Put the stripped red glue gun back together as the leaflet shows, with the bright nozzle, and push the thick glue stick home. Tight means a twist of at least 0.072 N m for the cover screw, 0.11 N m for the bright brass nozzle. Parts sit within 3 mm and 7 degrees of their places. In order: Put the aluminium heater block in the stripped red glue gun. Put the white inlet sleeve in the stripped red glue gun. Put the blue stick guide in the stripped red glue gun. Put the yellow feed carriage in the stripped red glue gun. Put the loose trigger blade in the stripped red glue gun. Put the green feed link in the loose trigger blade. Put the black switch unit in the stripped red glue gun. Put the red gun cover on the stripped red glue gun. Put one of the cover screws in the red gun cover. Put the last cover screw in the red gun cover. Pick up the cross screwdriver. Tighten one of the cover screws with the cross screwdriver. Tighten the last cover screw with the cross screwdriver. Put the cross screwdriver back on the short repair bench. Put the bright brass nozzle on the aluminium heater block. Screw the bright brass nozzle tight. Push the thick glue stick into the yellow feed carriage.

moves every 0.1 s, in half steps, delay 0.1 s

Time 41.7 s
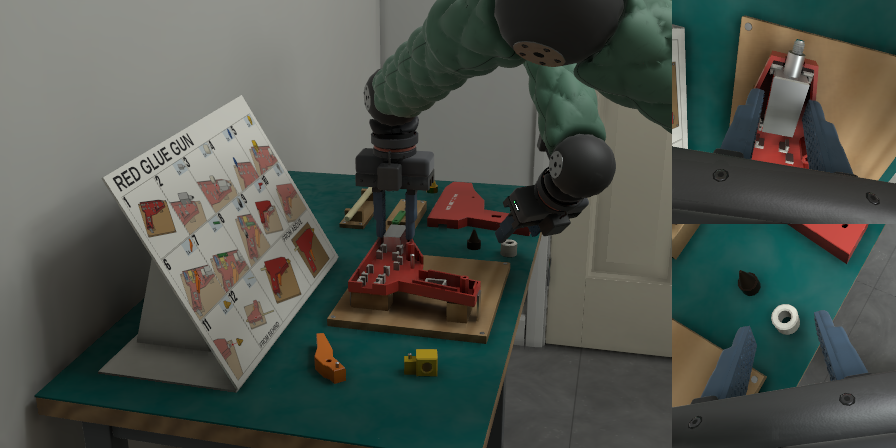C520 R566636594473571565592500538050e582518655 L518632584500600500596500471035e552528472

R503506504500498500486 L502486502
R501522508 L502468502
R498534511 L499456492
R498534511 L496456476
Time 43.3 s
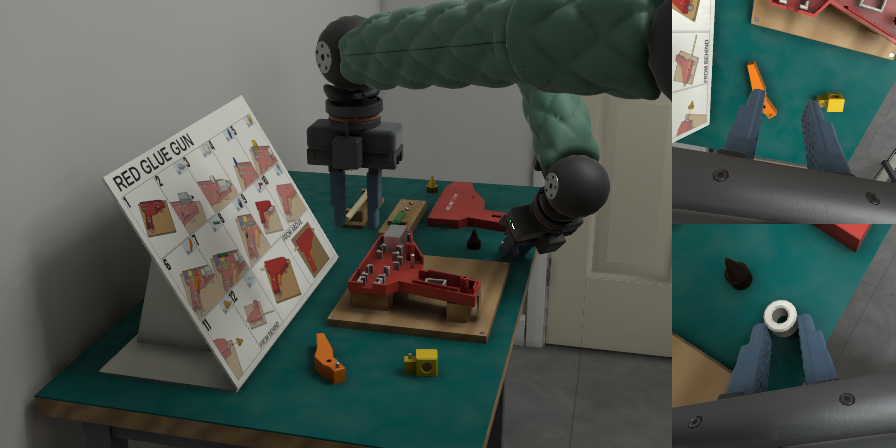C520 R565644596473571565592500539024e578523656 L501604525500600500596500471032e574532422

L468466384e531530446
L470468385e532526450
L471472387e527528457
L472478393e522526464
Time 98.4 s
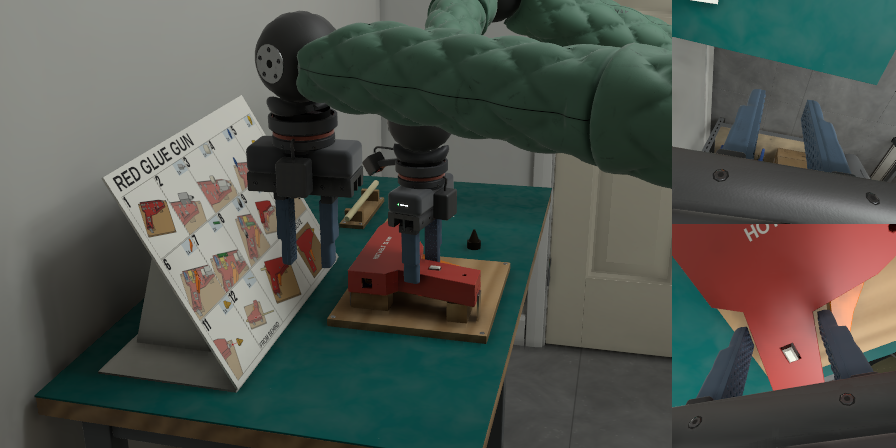C520 R525631547501600499551500586054e567548663 L488597479500600500596500471032e588544400

R502476502
R503460506e504488497
R502458526
R503468552500498500486
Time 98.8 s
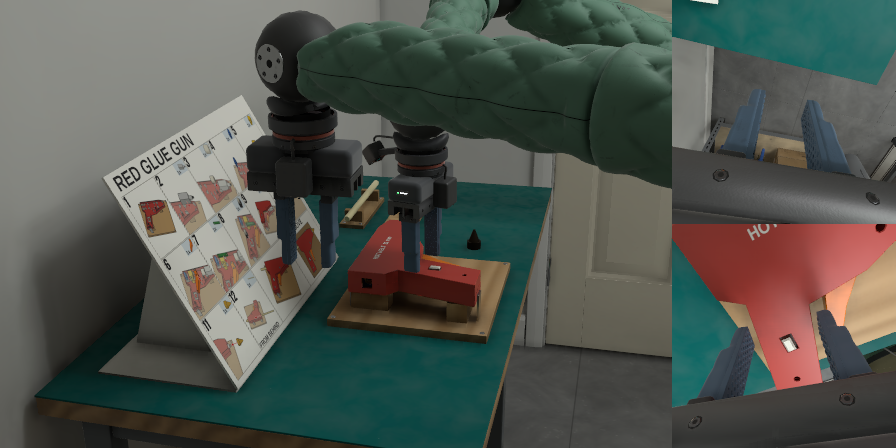C520 R525626547501600499551500586054e568546664 L488597479500600500596500471032e588544400

R503482589500494500500
R503492615500492502500e537514589
R504500631500492502500e547518597
R504504633500490500500e551522597
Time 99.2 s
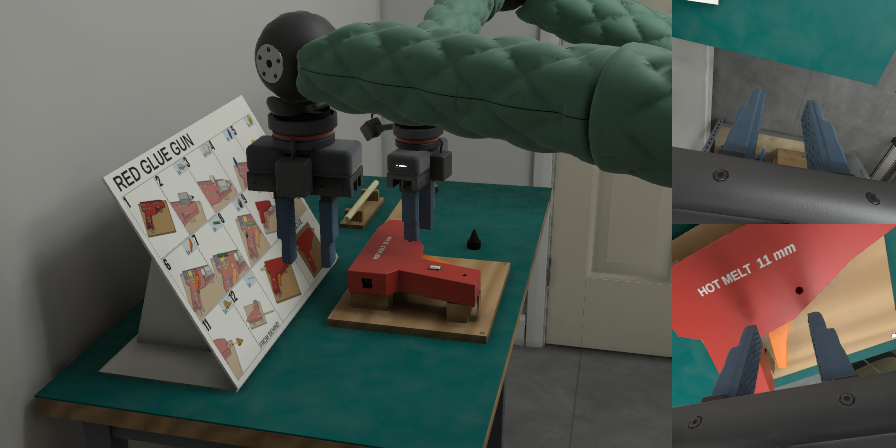C520 R525623567500600499547501588040e576546679 L488597479500600500596500471032e588544400

R505508635502488500500
R505510637502488500500
R505514635502490500500e557536588
R503514637500490500500e565532584
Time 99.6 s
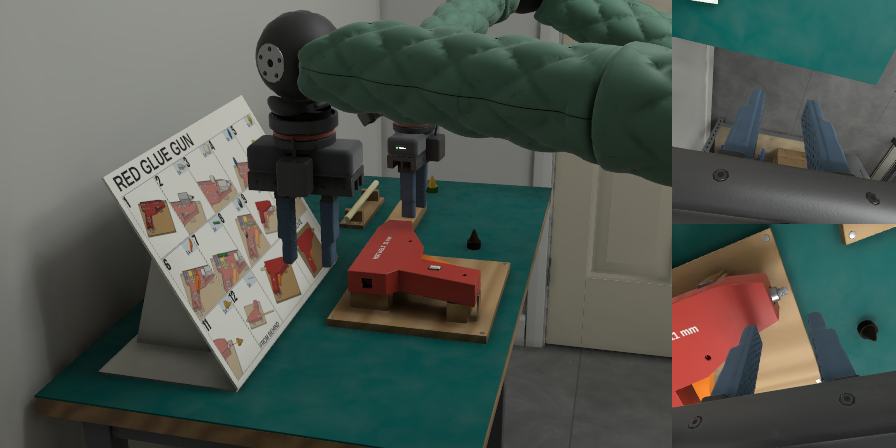C520 R526625596500600499539500592040e589550700 L489597479500600500596500471032e588544400

R504512631500490500500e564534576
R504516633502490500500e565538572
R504522631502490500500e564538566
R502524621502492502500e558540557
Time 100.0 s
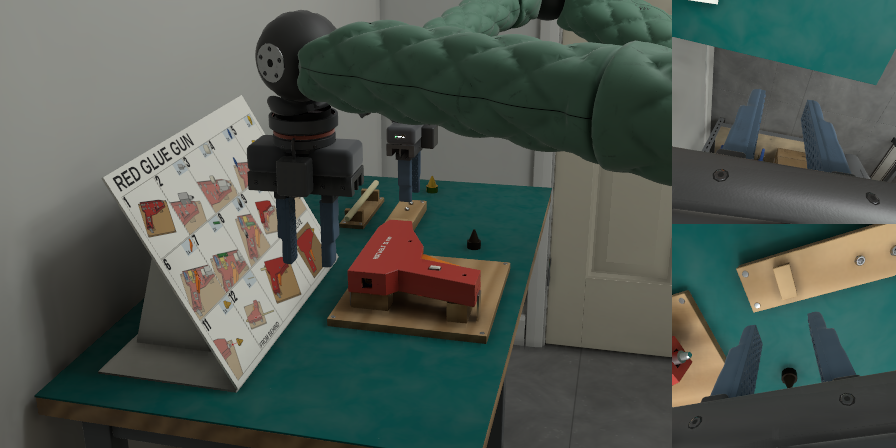C520 R526629624500600500532500595040e605557719 L489597479500600500596500471032e588544400

R503524589500494502500e539534538
R503522556e520526521
R503514528e503512506
R502506510502500500500e493504497
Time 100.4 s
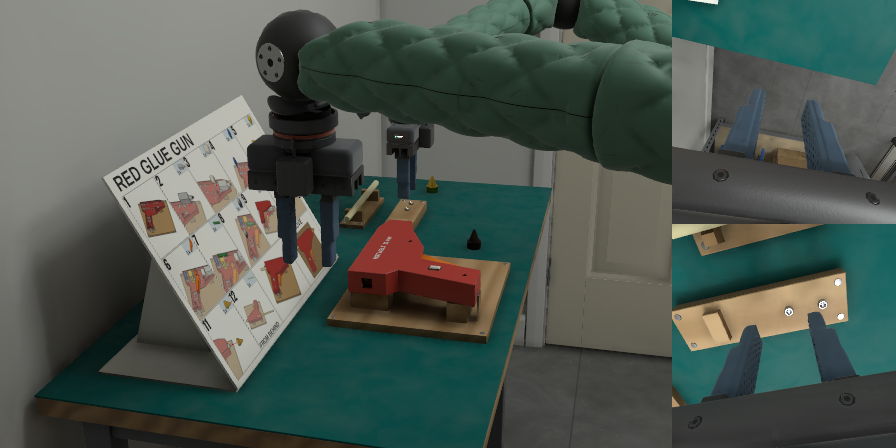C520 R526634641500600499529501596040e616563729 L489596479500600500596500471032e588544400

Re489504494
hold
hold
hold
hold
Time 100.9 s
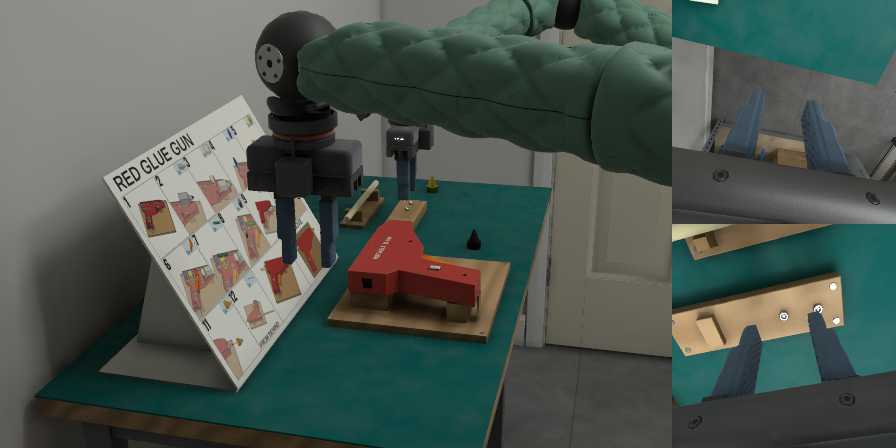C520 R526635641500600500529500596040e616563729 L488597479500600500596500471032e588545400

hold
hold
R500498500
hold
R502498500
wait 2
R502510502500500500480
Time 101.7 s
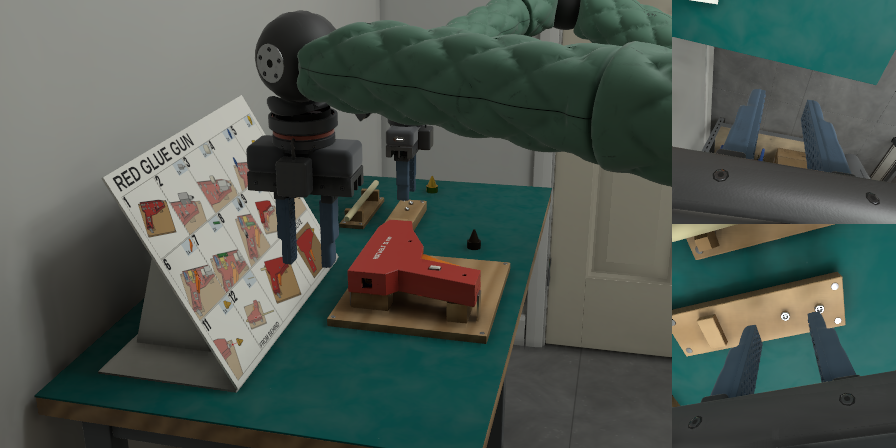C520 R526635641500600500529500596040e616563729 L488597479500600500596500471032e588545400

R504524501
R504530501
R502526502
R502516502
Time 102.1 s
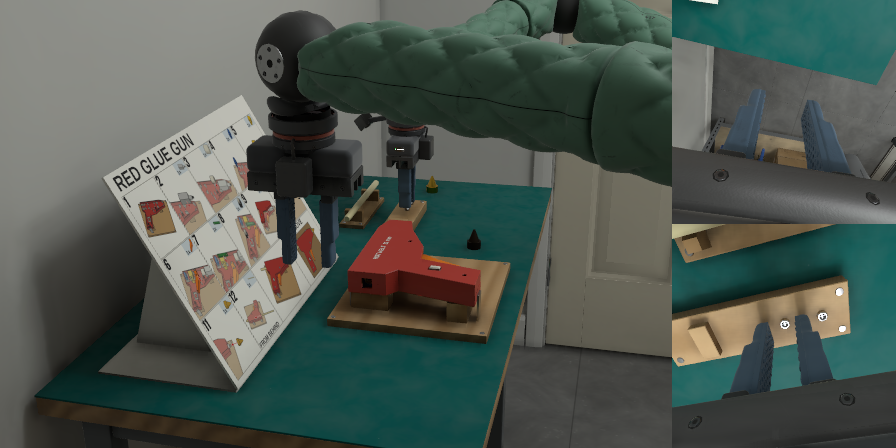C520 R526640641500600500529500596020e615565729 L488597479500600500596500471032e588545400

hold
hold
R502498502500500500480
hold
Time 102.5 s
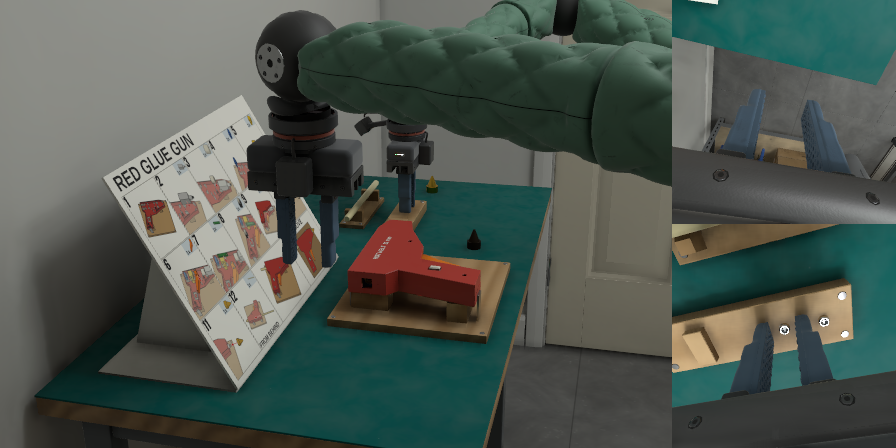C520 R526642641500600500529500596020e615567729 L489597479500600500596500471032e588545400

hold
hold
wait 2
R502478500
R502458498e495484493
